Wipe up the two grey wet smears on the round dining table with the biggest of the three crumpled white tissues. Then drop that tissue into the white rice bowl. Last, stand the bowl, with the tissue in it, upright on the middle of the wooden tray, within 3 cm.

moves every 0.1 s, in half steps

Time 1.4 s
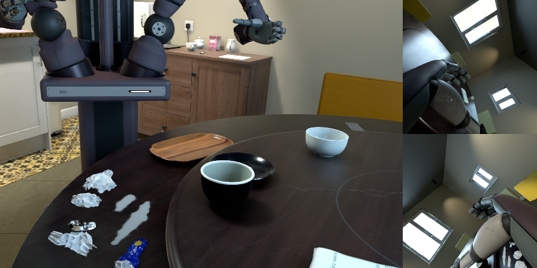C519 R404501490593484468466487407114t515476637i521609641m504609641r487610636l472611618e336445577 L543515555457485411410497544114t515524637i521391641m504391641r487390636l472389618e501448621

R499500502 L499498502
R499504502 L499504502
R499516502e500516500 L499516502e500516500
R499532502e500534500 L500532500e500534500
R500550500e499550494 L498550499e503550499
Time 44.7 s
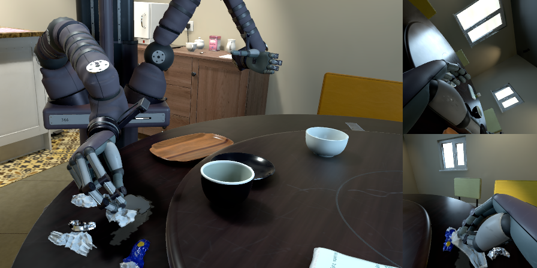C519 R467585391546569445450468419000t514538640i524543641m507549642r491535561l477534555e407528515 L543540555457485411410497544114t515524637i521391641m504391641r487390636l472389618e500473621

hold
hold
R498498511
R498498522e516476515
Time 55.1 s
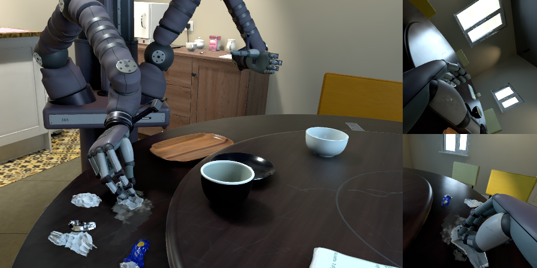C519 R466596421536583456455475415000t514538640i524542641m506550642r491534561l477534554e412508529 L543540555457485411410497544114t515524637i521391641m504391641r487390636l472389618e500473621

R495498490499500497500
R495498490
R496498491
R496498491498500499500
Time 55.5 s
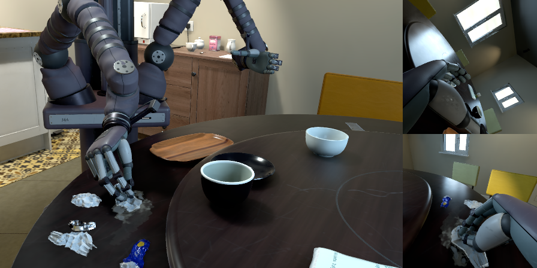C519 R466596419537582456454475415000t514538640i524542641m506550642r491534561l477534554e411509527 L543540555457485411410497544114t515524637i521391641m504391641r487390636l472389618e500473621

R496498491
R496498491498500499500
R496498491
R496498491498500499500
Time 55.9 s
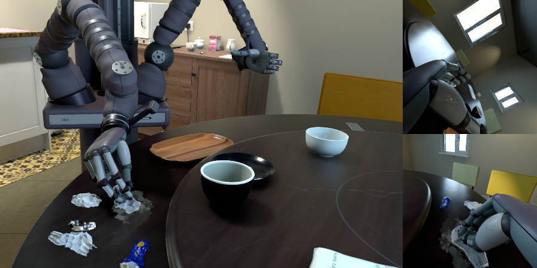C519 R466596418537582456454475415000t514538640i524542641m506550642r491534561l477534554e411510527 L543540555457485411410497544114t515524637i521391641m504391641r487390636l472389618e500473621

R496498491
R497498489498500499500
R497498489
R497498489
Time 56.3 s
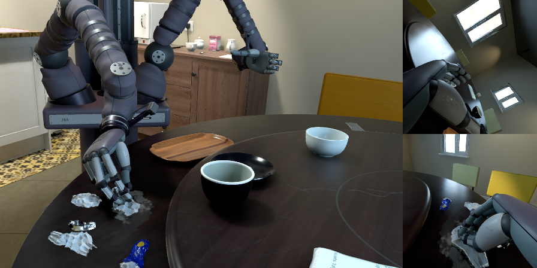C519 R465596416537581455454474415000t514538640i524542641m506550642r491534561l477534554e411511526 L543540555457485411410497544114t515524637i521391641m504391641r487390636l472389618e500473621

R499498487498500499500
R499498487
R500498488
R500496488
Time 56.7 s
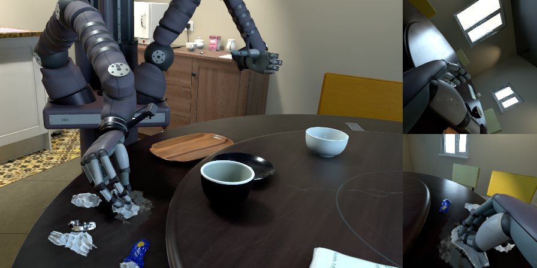C519 R466596413537581455454474415000t514538640i524542641m506550642r491534561l477534554e410513524 L543540555457485411410497544114t515524637i521391641m504391641r487390636l472389618e500473621

R499496487
R500498486
R501498487
R503498488
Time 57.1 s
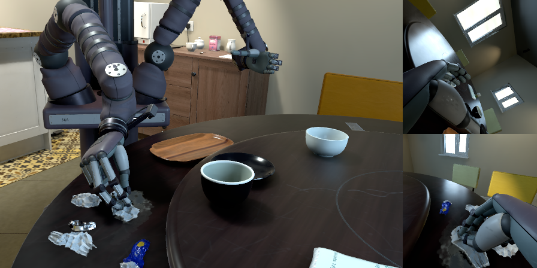C519 R466596411537581455454474415000t514538640i524542641m506550642r491534561l477534554e410515523 L543540555457485411410497544114t515524637i521391641m504391641r487390636l472389618e500473621

R500498488
R500498488
R503498488
R505496489
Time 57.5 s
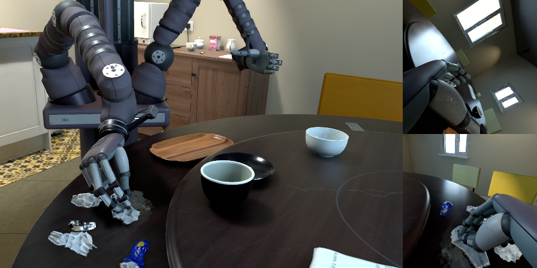C519 R467596409537581455454474415000t514538640i524542641m506550642r491534561l477534554e409517521 L543540555457485411410497544114t515524637i521391641m504391641r487390636l472389618e500473621

R505498489
R505498489
R505500492
R507498493
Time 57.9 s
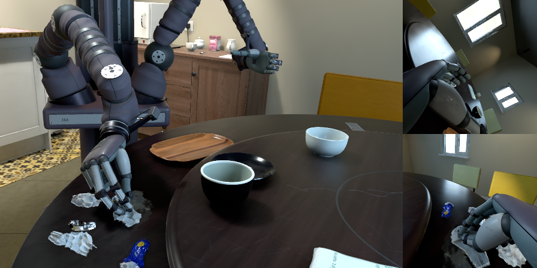C519 R468596406537581455454474415000t514538640i524542641m506550642r491534561l477534554e409520520 L543540555457485411410497544114t515524637i521391641m504391641r487390636l472389618e500473621

hold
hold
hold
R497498501
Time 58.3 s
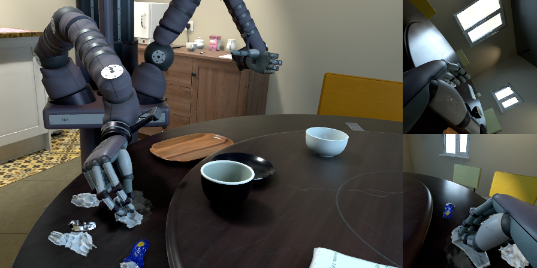C519 R469596406537581455454474415000t514538640i524542641m506550642r491534561l477534554e409521519 L543540555457485411410497544114t515524637i521391641m504391641r487390636l472389618e500473621

hold
hold
R498488503501502498500
R499474509504504498500
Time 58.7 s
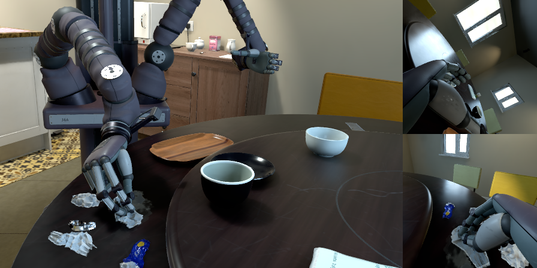C519 R469596406537581455454474415000t514538640i524542641m506550642r491534561l477534554e409521519 L543540555457485411410497544114t515524637i521391641m504391641r487390636l472389618e500473621

R500452519508508498500
R501440536511512497500
R501450569515518498500e499440532
R502472598517520499500e507432545
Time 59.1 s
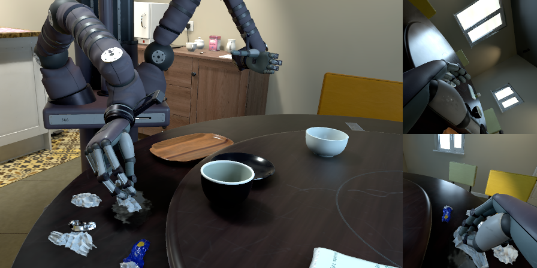C519 R469588411536583457448479417000t514538640i524542641m506550642r491534561l477534554e407514521 L543540555457485411410497544114t515524637i521391641m504391641r487390636l472389618e500473621

R501496604517518499500t502508497
R499512592514516500500t502509497i498496498m500493496r500501500
R497526562510512499500t502511497i498495498m500492496r500501499l500501499
R498536537t502512496i498495497r500501498l500501498
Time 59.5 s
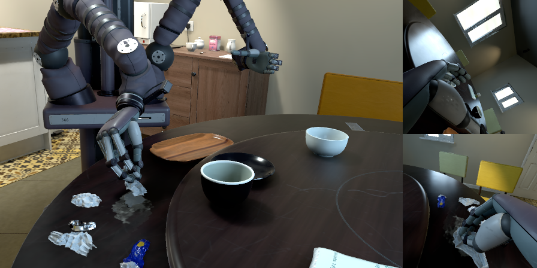C519 R469589427532586461440487421000t514538640i524543641m507549642r491535560l477535554e408505528 L543540555457485411410497544114t515524637i521391641m504391641r487390636l472389618e500473621

R498538515t501511497r500501498
R499536506t501507498i498497498m499494497
R499522502r500500501l500499501
R501512498r500499502
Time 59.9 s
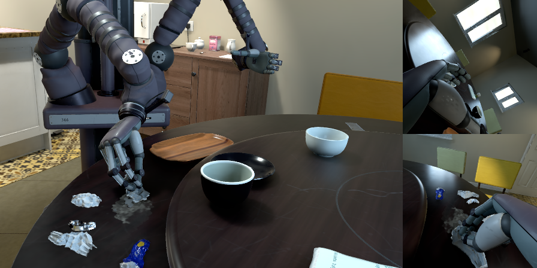C519 R469595429532586461439487422000t514538640i524543641m507550642r491536559l477535553e410507528 L543540555457485411410497544114t515524637i521391641m504391641r487390636l472389618e500473621

Rl500499502
R502500497
R500498496
R501498494
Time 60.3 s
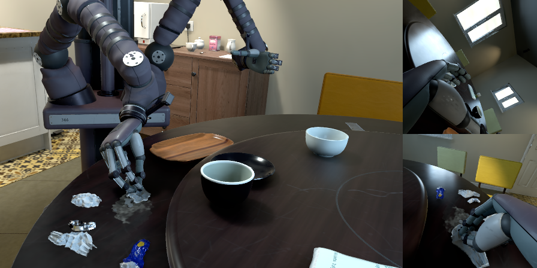C519 R470596428532587461439487422000t514538640i524543641m507550642r491535560l477534555e411508527 L543540555457485411410497544114t515524637i521391641m504391641r487390636l472389618e500473621

hold
R500498496
R498498496
R498498496
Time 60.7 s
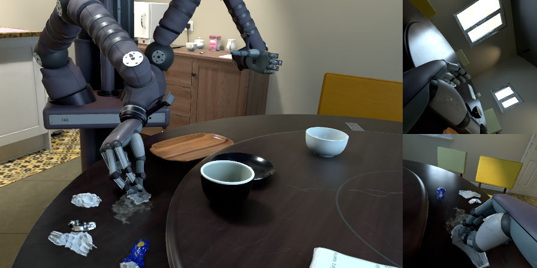C519 R470595427532586461439487422000t514538640i524543641m507550642r491535560l477534555e411509527 L543540555457485411410497544114t515524637i521391641m504391641r487390636l472389618e500473621

R496498495
R496498495
R493498496
hold
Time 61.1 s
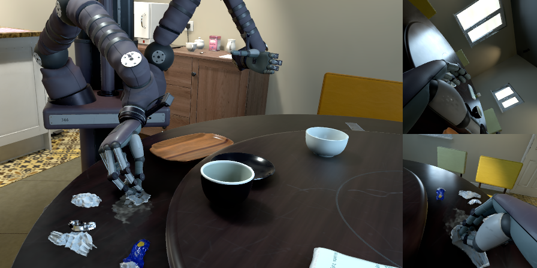C519 R469596426532587461439487422000t514538640i524543641m507550642r491535560l477534555e410510526 L543540555457485411410497544114t515524637i521391641m504391641r487390636l472389618e500473621

R494496499
R493496500
R491498499
R492498502
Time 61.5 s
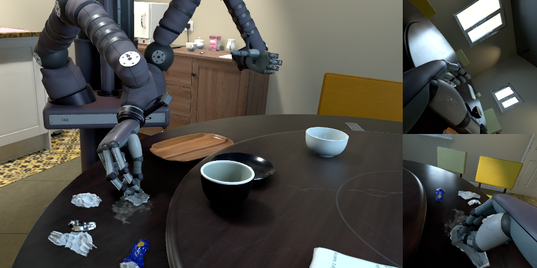C519 R469595426532586461439487422000t514538640i524543641m507550642r491535560l477534555e410509526 L543540555457485411410497544114t515524637i521391641m504391641r487390636l472389618e500473621

R492498505
R492498505
R494498506
R494498506
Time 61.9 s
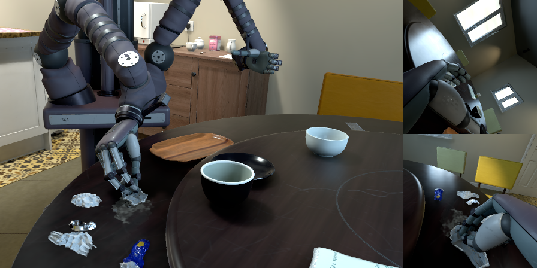C519 R468596426532586461439487422000t514538640i524543641m507550642r491535560l477534555e409509526 L543540555457485411410497544114t515524637i521391641m504391641r487390636l472389618e500473621

R496496507
R496496507
R496498507
R496498507
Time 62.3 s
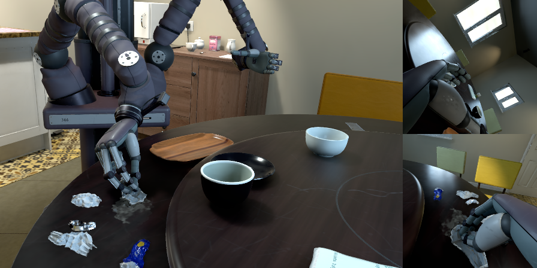C519 R467595427532586461439487422000t514538640i524543641m507550642r491535560l477534555e409508527 L543540555457485411410497544114t515524637i521391641m504391641r487390636l472389618e500473621

R497498508
R497498508
R499498509
hold
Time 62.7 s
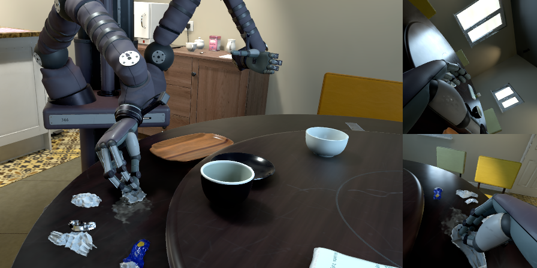C519 R467595428532586461439487422000t514538640i524543641m507550642r491535560l477534555e409507527 L543540555457485411410497544114t515524637i521391641m504391641r487390636l472389618e500473621

R500498507
R501498506
R503498507
R503498507
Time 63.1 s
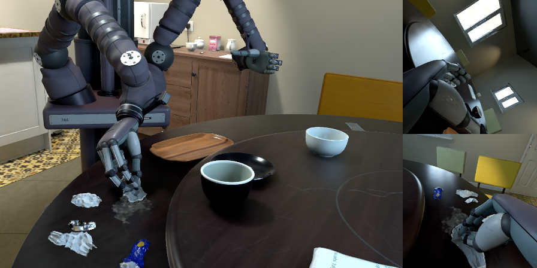C519 R468595429532586461439487422000t514538640i524543641m507550642r491535560l477534555e410507528 L543540555457485411410497544114t515524637i521391641m504391641r487390636l472389618e500473621

hold
R500500504
hold
hold
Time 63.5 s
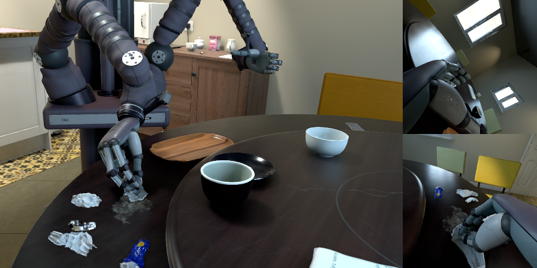C519 R468596430532586461439487422000t514538640i524543641m507550642r491535560l477534555e410507528 L543540555457485411410497544114t515524637i521391641m504391641r487390636l472389618e500473621

R499498502
hold
hold
hold
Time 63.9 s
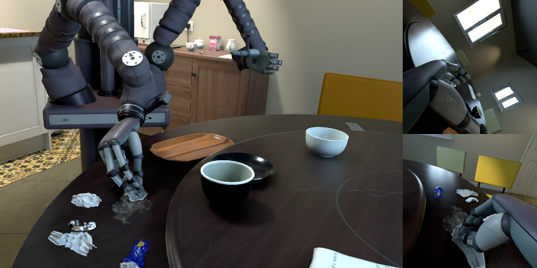C519 R468596430532586461439487422000t514538640i524543641m507550642r491535560l477534555e410507528 L543540555457485411410497544114t515524637i521391641m504391641r487390636l472389618e500473621

R498498499
hold
R498498496
R498498496
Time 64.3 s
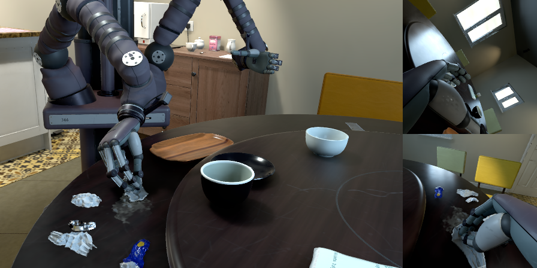C519 R468596429532587461439487422000t514538640i524543641m507550642r491535560l477534555e410507528 L543540555457485411410497544114t515524637i521391641m504391641r487390636l472389618e500473621

R498498496
R498498496
R499498494
R499498494
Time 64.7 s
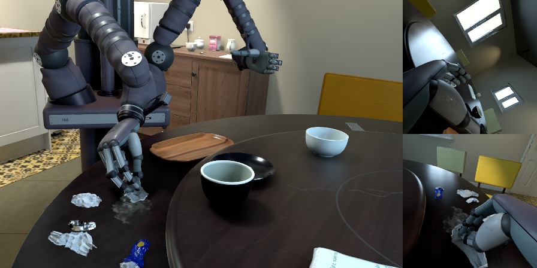C519 R468596429532586461439487422000t514538640i524543641m507550642r491535560l477534555e410507527 L543540555457485411410497544114t515524637i521391641m504391641r487390636l472389618e500473621

R499498494
R498498496
R498498496
R498498496
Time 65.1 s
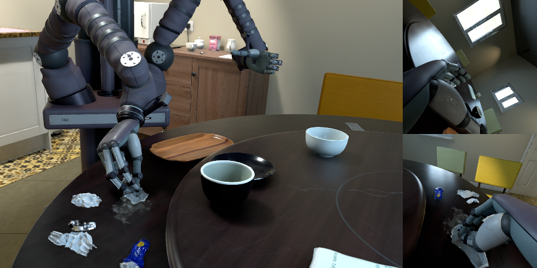C519 R468596427532587461439487422000t514538640i524543641m507550642r491535560l477534555e410508527 L543540555457485411410497544114t515524637i521391641m504391641r487390636l472389618e500473621

R498496496
R498496496
R497498493
R497498493
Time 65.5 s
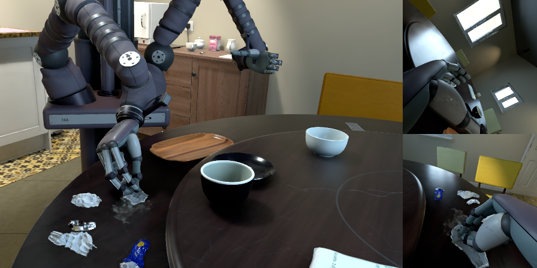C519 R468596426532586461439487422000t514538640i524543641m507550642r491535560l477534555e409509526 L543540555457485411410497544114t515524637i521391641m504391641r487390636l472389618e500473621

R497498493
R496498495
R496498495
R496498495
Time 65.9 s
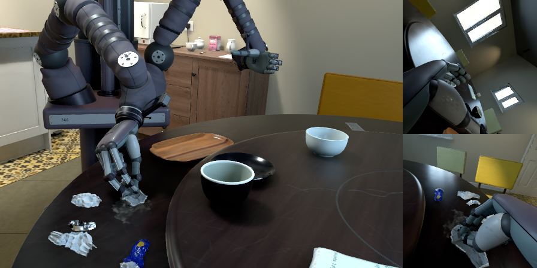C519 R468596425532587461439487422000t514538640i524543641m507550642r491535560l477534555e409510525 L543540555457485411410497544114t515524637i521391641m504391641r487390636l472389618e500473621

R496498495
R494498494
R494498494
R494498494
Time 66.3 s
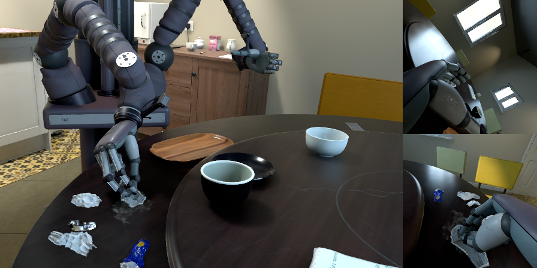C519 R467596424532587461439487422000t514538640i524543641m507550642r491535560l477534555e409510525 L543540555457485411410497544114t515524637i521391641m504391641r487390636l472389618e500473621

R496498495
R496498495
R497498493
R497498493
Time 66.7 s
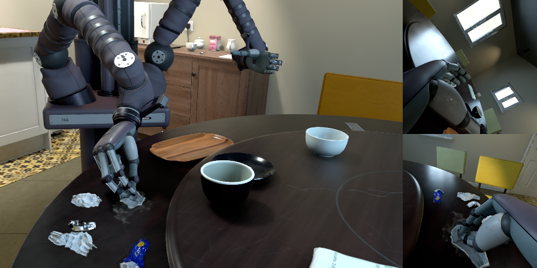C519 R467596423532586461439487422000t514538640i524543641m507550642r491535560l477534555e409511524 L543540555457485411410497544114t515524637i521391641m504391641r487390636l472389618e500473621

R494498494
R494498494
R494498494
R497498493
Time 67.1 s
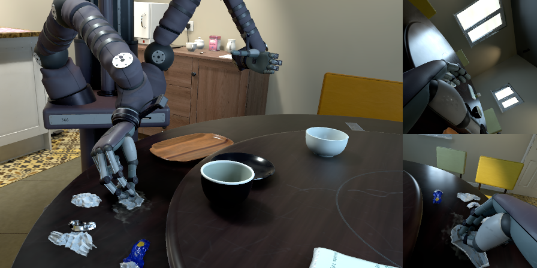C519 R467596422532587461439487422000t514538640i524543641m507550642r491535560l477534555e408511524 L543540555457485411410497544114t515524637i521391641m504391641r487390636l472389618e500473621

R497498493
R496498495
R494498494
R496496495
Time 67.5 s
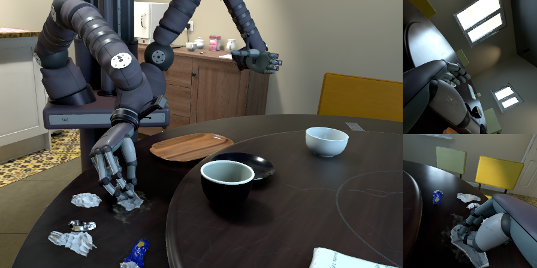C519 R466596420532587461439487422000t514538640i524543641m507550642r491535560l477534555e408512523 L543540555457485411410497544114t515524637i521391641m504391641r487390636l472389618e500473621

R497496493
R497498493
R497498493
R496498495
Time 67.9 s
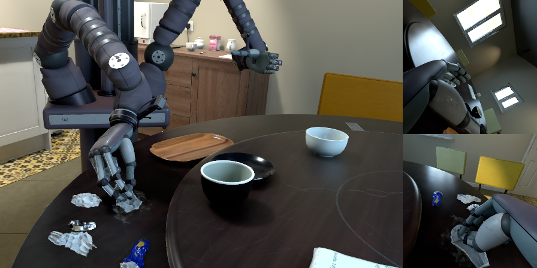C519 R466596419532587461439487422000t514538640i524543641m507550642r491535560l477534555e408513522 L543540555457485411410497544114t515524637i521391641m504391641r487390636l472389618e500473621

R496498495
R496498495
hold
hold
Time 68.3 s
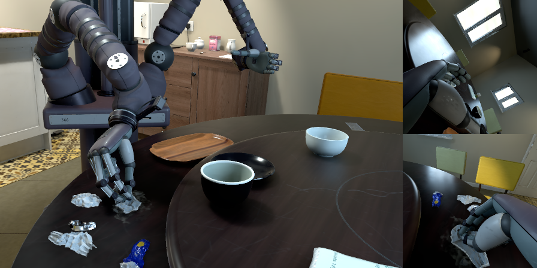C519 R466596418532587461439487422000t514538640i524543641m507550642r491535560l477534555e407514522 L543540555457485411410497544114t515524637i521391641m504391641r487390636l472389618e500473621

hold
R501498503498498499500
R503498507e511494509
R505498510494496499500e514492511
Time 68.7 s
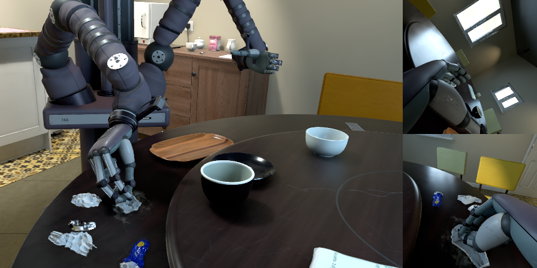C519 R466596418532586461439487421000t514538640i524543641m507550642r491535560l477534555e408513522 L543540555457485411410497544114t515524637i521391641m504391641r487390636l472389618e500473621

R507498511494496499500e515490514
R509500513492494497500e511492512
R505498510494494499500e511492512
R508500514493494500500e513492513
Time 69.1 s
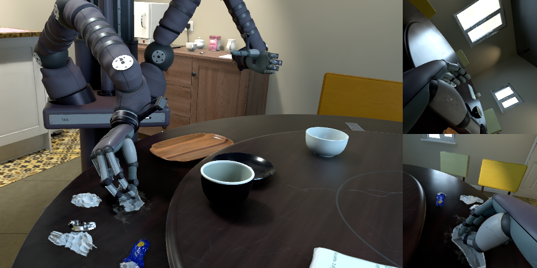C519 R468596420534584459442485420000t514538640i524543641m507550642r491535560l477534555e410512524 L543540555457485411410497544114t515524637i521391641m504391641r487390636l472389618e500473621

R507498511491494499500
R507498511
R507498511494496499500
R504498512494496499500
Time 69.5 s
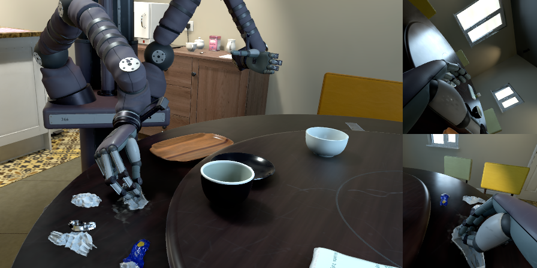C519 R469596422536582456444482419000t514538640i524543641m507550642r491535560l477534555e412510527 L543540555457485411410497544114t515524637i521391641m504391641r487390636l472389618e500473621

R504500512
R504498512
R503498511498498499500
R501498510
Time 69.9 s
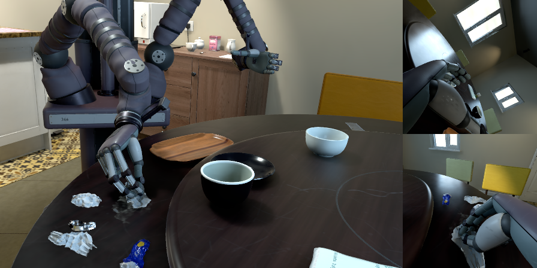C519 R470596423537581455445480419000t514538640i524543641m507550642r491535560l477534555e413509528 L543540555457485411410497544114t515524637i521391641m504391641r487390636l472389618e500473621

R502498508
R502498508
R501498510
R501498510
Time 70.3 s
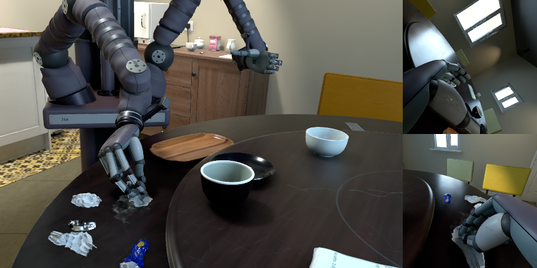C519 R471596425538581455446480418000t514538640i524543641m507550642r491535560l477534555e414508529 L543540555457485411410497544114t515524637i521391641m504391641r487390636l472389618e500473621

R499496509
R499498509
R496498510
R496498510
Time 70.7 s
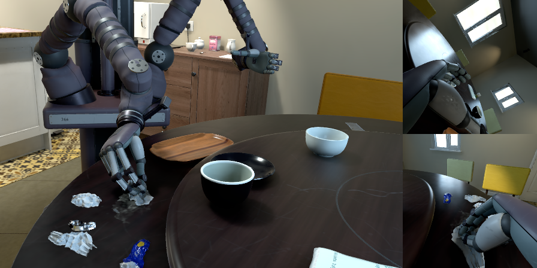C519 R471596426538581455446480418000t514538640i524543641m507550642r491535560l477534555e414508530 L543540555457485411410497544114t515524637i521391641m504391641r487390636l472389618e500473621

hold
R497498508
hold
R496498507
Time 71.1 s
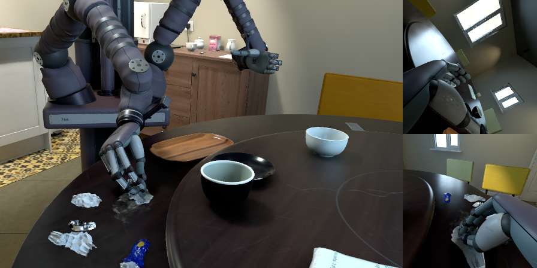C519 R471596427538581455446480418000t514538640i524543641m507550642r491535560l477534555e414507531 L543540555457485411410497544114t515524637i521391641m504391641r487390636l472389618e500473621

R494498506
R494498506
R496498507
hold
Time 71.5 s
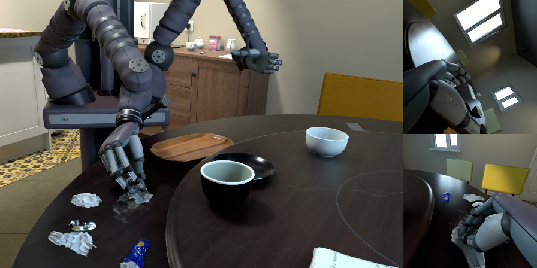C519 R470596428538581455446480418000t514538640i524543641m507550642r491535560l477534555e414506531 L543540555457485411410497544114t515524637i521391641m504391641r487390636l472389618e500473621

R495498504
hold
R496498502
hold
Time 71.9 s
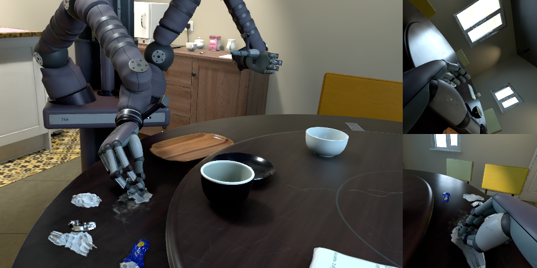C519 R470596428538581455446480418000t514538640i524543641m507550642r491535560l477534555e414506531 L543540555457485411410497544114t515524637i521391641m504391641r487390636l472389618e500473621

hold
Lt500501500i500498500
Lt500507497i500492496m500495498r500498499
Lt500515491i500488492m500489493r500491495l499495497
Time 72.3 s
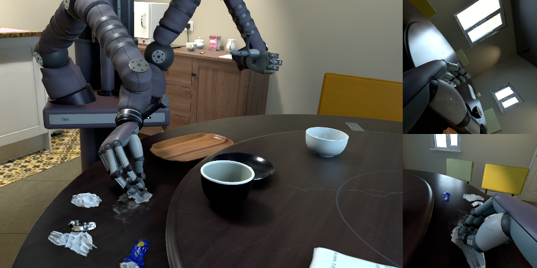C519 R470596428538581455446480418000t514538640i524543641m507550642r491535560l477534555e414506532 L543540555457485411410497544114t515527636i521388640m504389640r487389636l472389618e500473621

Lt500519486i500480485m500486489r500483489l499492495
Lt500515488i500487489m500486488r500482487l498483487
Lt500508493i500490492m500490492r500489491
Lt500503496m500491494r500492494l498487488
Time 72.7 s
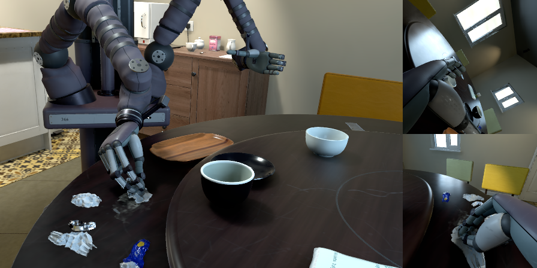C519 R470596428538581455446480418000t514538640i524543641m507550642r491535560l477534555e414506532 L543540555457485411410497544114t515547622i521369625m504372626r487370622l470374607e500473621

hold
Lt500501498
R497494501 L499498497501500498500t500495505i500505504m500504504r500506505l501506506
R497488501 L504500490504500498500r500506505l501506506
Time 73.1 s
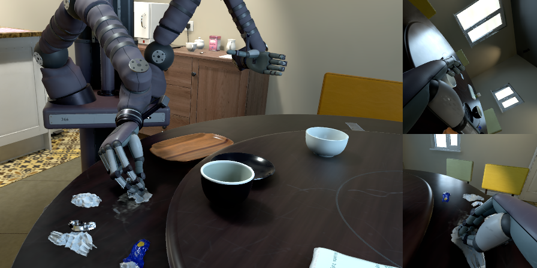C519 R470596428538581455446480418000t514538640i524543641m507550642r491535560l477534555e414506532 L543540555457485411410497544114t515547621i521368625m504368624r487367621l469369603e500473621

R496480502 L512504477510498495500i500505504m500505504r500506505l501506505
R495470504 L523508460515498491500i500505504m500505504r500505504
R492458505 L534512441523496486500i500504504m500505504
R490448505 L544516422531496481500t500499501i500503503r500502501
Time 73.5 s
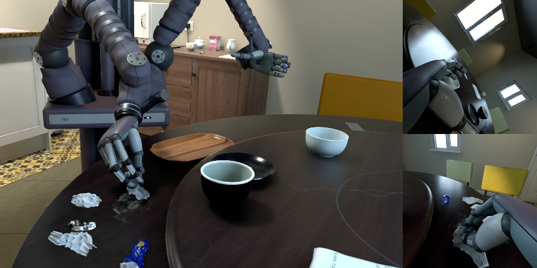C519 R470592429537581455446480418000t514538640i524543641m507550642r491535560l477534555e412503532 L547542549457494410410498543114t515542626i521375631m504375631r487375627l470376608e500472620

R481438507499498497500 L552520410537494478500t500497503
R475432510 L553520404538492477500t500496502i500504501m500502500
R463432514503494495500e452446520 L555522402540492478500t500498501i500501500m500500501
R449438520504492493500e441442522 L556522400540492478500m500499500
